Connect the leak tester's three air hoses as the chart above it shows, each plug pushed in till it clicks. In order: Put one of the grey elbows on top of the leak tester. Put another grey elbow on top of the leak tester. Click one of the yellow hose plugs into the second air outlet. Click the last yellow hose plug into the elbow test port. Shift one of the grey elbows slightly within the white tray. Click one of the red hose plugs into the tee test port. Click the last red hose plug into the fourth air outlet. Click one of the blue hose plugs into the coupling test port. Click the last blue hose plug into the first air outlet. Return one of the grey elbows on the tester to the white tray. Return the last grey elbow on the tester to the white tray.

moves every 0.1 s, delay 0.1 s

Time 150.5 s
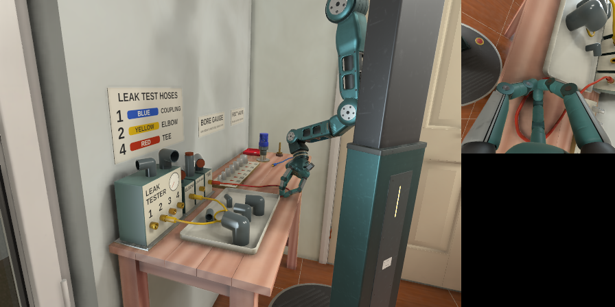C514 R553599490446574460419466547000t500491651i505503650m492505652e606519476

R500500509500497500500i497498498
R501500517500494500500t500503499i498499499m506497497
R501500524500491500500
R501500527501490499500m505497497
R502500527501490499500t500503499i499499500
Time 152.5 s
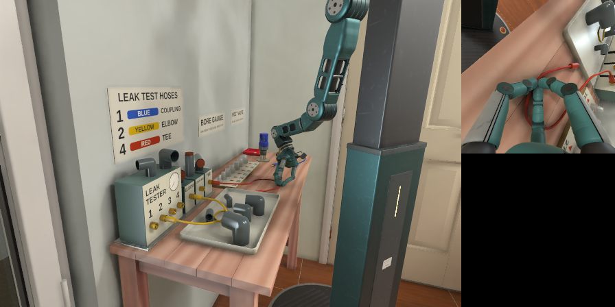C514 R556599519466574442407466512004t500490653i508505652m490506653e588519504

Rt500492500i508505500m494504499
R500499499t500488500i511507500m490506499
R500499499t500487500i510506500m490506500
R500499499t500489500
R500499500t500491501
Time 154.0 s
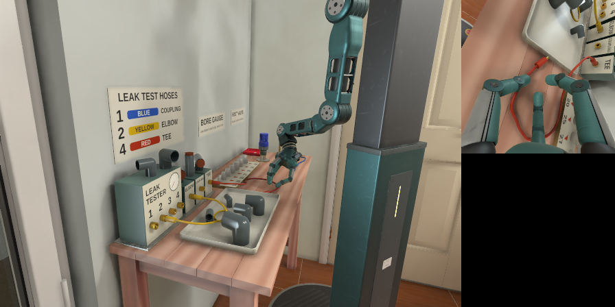C514 R544593507443570457420464548031t500476652i521512652m480512652e595521490

R489497487499510502500
R493498491499507502500
R497499496
R499500499
hold
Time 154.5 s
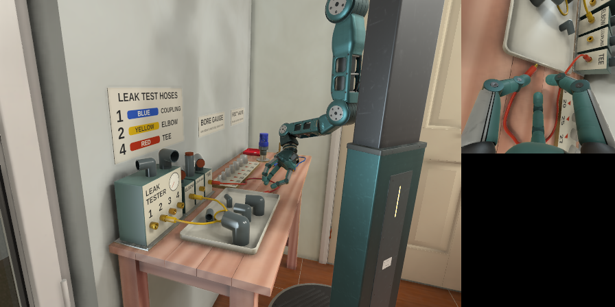C514 R540592502436568464428463558031t500476652i521512652m479512652e600520484

hold
R500503496501498498500
R499506491502496497500
R498508490502495497500
R497510490502495497500
R496510493501497498500
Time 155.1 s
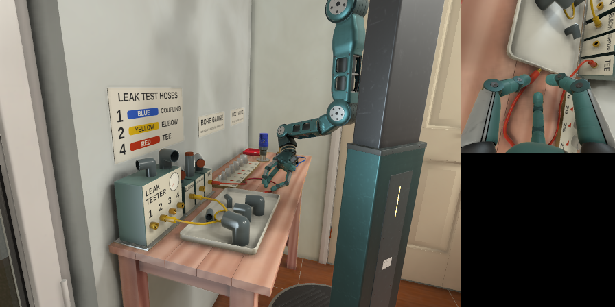C514 R540594498440571462424465554031t500476652i521512652m479512652e600520484

R496509495t500502500i498499500m501499500
R497505498t500508500i496498500m506496500
R499502500t500504500i496498500m503498500
R500502500t500504500i496497500m504498500
Rt500504500i496497500m504498500
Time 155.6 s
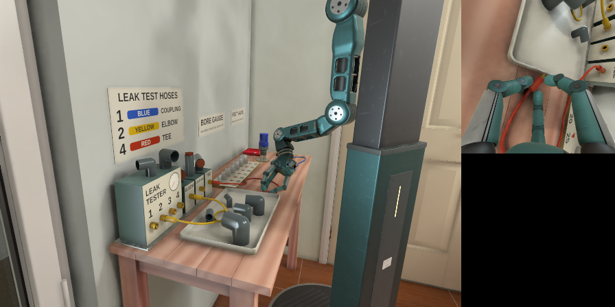C514 R538598496443572461422465552022t500481652i518510653m483510652e599521486

R500502500i496498500
Rt500500499i497498499m502499499
R500502500t500503498i494496496m507496496
R500503499t500507496i489494493m512493493
Rt500509496i489494493m513493493
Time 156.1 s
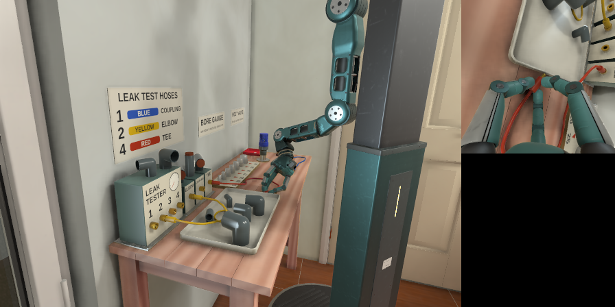C514 R538598496443572461422465552014t500484651i512507651m485508652e599521486

R500503500i493496496
Rm512493493
hold
hold
R501497502
R501491503
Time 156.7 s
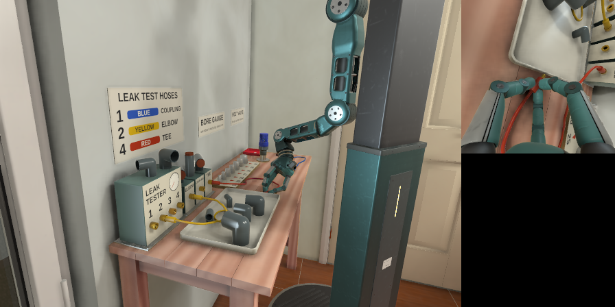C514 R538599496442572461422465552011t500485651i509505649m486508651e599521486

R500482503i496498498m512492493
R498475501i499499499m511492493
R488471497500504501500t500509495m511492493
R477471491500508501500m511492493
R469471487499511501500i499499500m511491493
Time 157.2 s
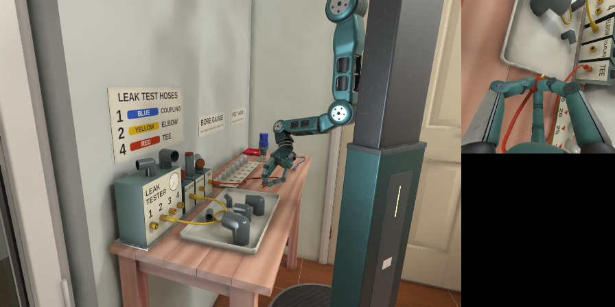C514 R536588497441572463423465553008t500485651i506503647m487508651e602520484

R463469485499513502500i499499500m511491493
R461469484499514503500i500499500m511491493
R461470484498514503500i500499500m510491493
R461470484498514503500i500499500m510490493
R461470482499514503500i500499500m510490493
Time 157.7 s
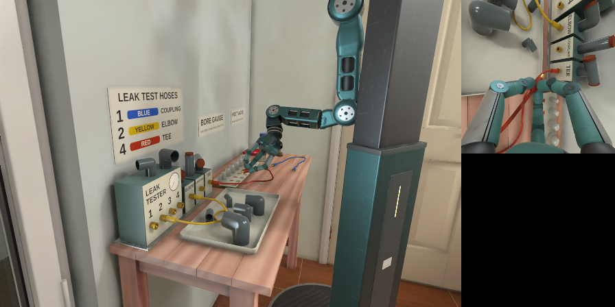C514 R517572489433570477439464570008t500485651i506503647m487508651e604520485

R463473477499514503500m510490493
R464476472499514503500i500499500m510489493
R467481465500513503500t499510495i501499501m510489493
R472487459500511503500t499510495i501499501m510489493
R476492455500509503500t499510495i501499501m510489493
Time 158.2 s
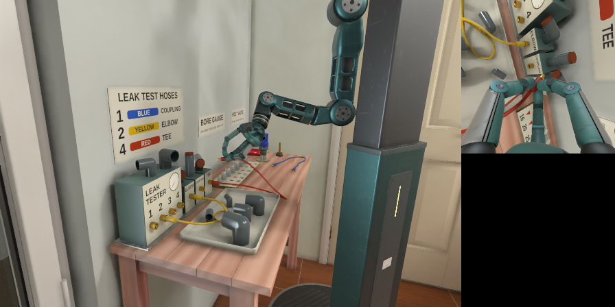C514 R497558475426567496461462584008t500485651i506503647m487508651e598521489

R480496452499508504500t499510495i500499500m510489493
R484500450499508503500t499510495i500499500m510488493
R487504450500507503500t499510495i500499500m510488493
R488507449501507502500t499510495i500499500m510488493
R489511451501508501500t499510495i501499500m510488493
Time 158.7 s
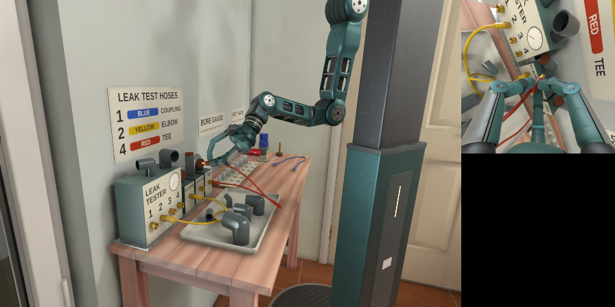C514 R486556449423563508477461589009t500485651i507504648m487508651e587520486

R492520458501510499500i501499500m510488492
R496530469502513495500i501499500m510488492
R500538485502514492500t499511494i500499500m510488492
R501541499501514491500t499511494i500499500m510488492
R496537507500511493500t499511494i501499500m509488492
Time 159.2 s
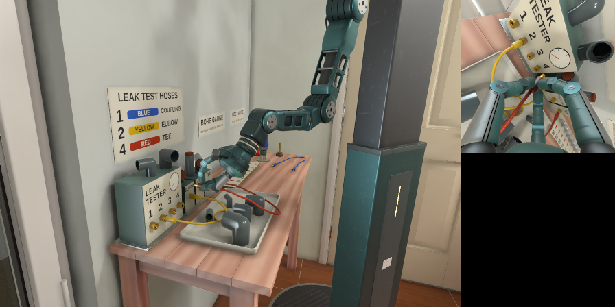C514 R483569430430566527495458591009t500485651i508504649m487508651e574516472

R489529509500507495500t499511495i501499501m509488493
R486520509500503497500t499511495i501499501m510488493
R486511507t499511494i500498500m510487493
R492505504t499511494i500498499m510487492
R498501501t499511494i500498499m510487492
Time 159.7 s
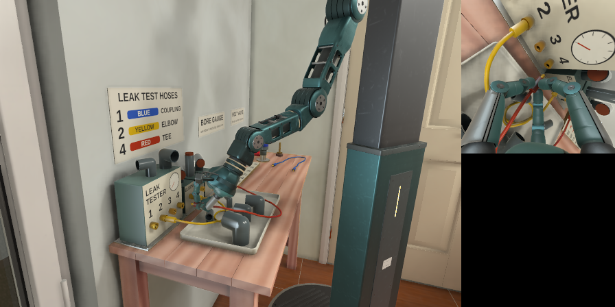C514 R478584434439571535502457590010t500485651i508505649m487508651e563511466

Rt499510495i500498500m510487493
Rt499510495i500498500m510487493
R500500500t499510495i500498500m510487493
R496503502t499511494i500498499m510487492
R493506503501499501500t499511494i500498499m510487492
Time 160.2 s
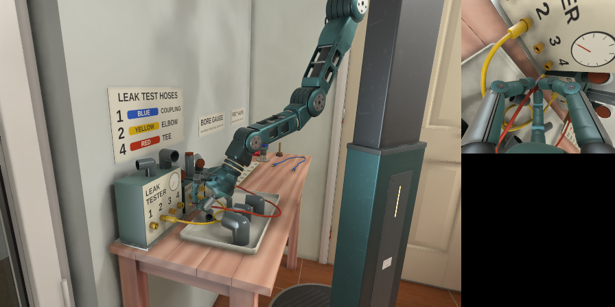C514 R477584434439571535502458591010t500486651i508505649m487508651e563511466

R492506503t499511494i500498499m510487492
R493504503500499501500t499510495i500498500m510487493
R493501503t499510495i500498500m510487493
R495500503t499510495i500498500m510487493
R497500501t499511494i500498500m510487492
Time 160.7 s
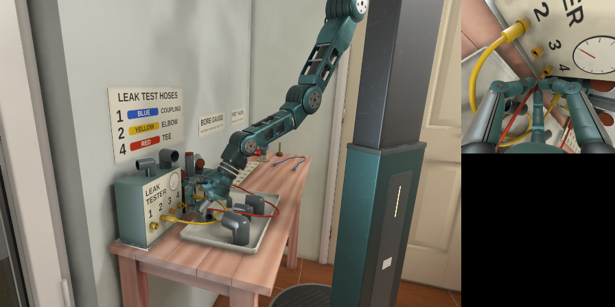C514 R473586436437570534501457590010t500486651i508505649m487508651e559508465

Rt499511494i500498500m510487492
Rt499511494i501498499m510487492
Rt499510495i501498500m510487493
Rt499510495i501498500m510487493
R499500501t499510495i501498500m510487493
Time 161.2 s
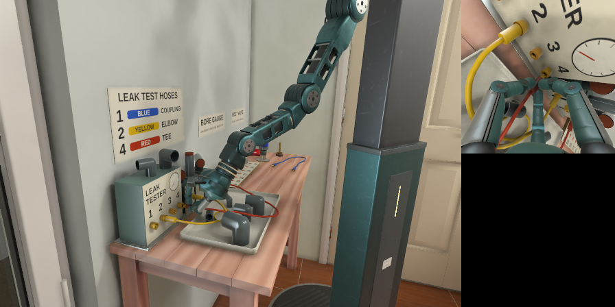C514 R473586436437570534501457590010t500486651i508505649m487508651e558508465

R499500502t499511494i501498500m510487492
R498500502t499511494i501498500m510487492
R497500501t499511494i501498500m510487492
R496499501t499510495i501498500m510488493
R496499501t499510495i501498500m509488493
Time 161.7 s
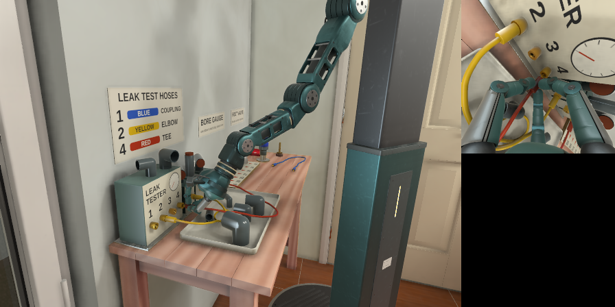C514 R472586437437570534501457590010t500486651i508505649m487508651e557507465

Rt499510495i493496495m509489493
Rt499510495m510489493
Rt499510495i498499499m510487493
R498500501t499510495m510487493
Rt499510495m510487493
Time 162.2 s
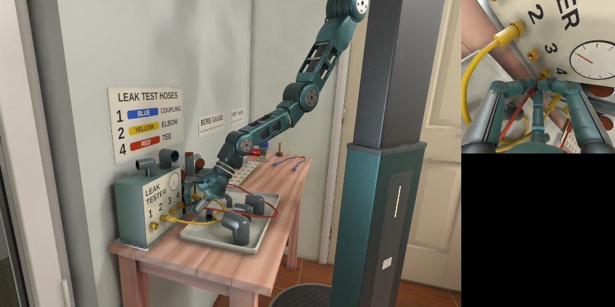C514 R471586437438570534501457590008t500486651i507504648m486508651e556507464

R498500501500500499500t499510495m510487493
R498500501499500497500t499510495m510487493
R499500501t499510495m510487493
Rt499510495m510487493
Rt499510495m510487493
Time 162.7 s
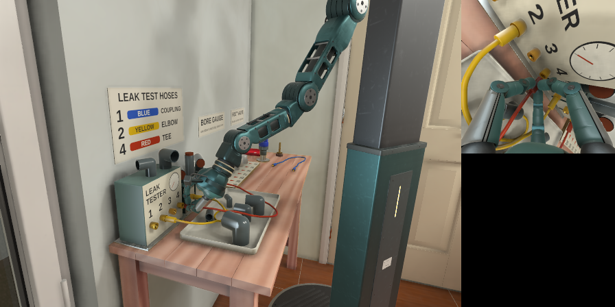C514 R471586437439572534500458591009t500486651i507504648m486508651e556507465

Rt499510495m510487493
R498501501t499510495m510487493
R497501502t499510495m510487493
R497500502t499510495m510487493
Rt499510495m510487493
Rt499510495m510487493
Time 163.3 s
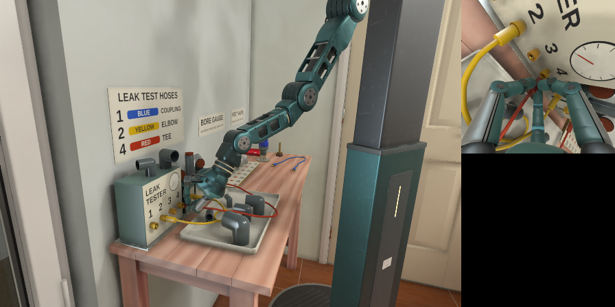C514 R471586437439572534500458591009t500486651i507504648m486508651e555506465

Rt499510495m510487493
Rt499513493i495497497m513485490
Rt499521487i485491489m523480481
R496500502t499525483i479488483m529477474
R495500502t499525483m528477474
R495501502t499525484m528477475
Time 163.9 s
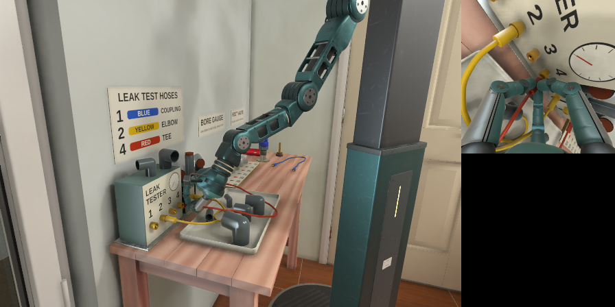C514 R471586437439572533500458591006t500487650i505503647m487507650e555506464

R494502503t499524484i482490487m528477475
R492502504t499524484i484490488m528477474
R491503505t499524484i484491489m528477474
R490502505t499524484i485491490m528476474
Rt500522486i481489485m530483476
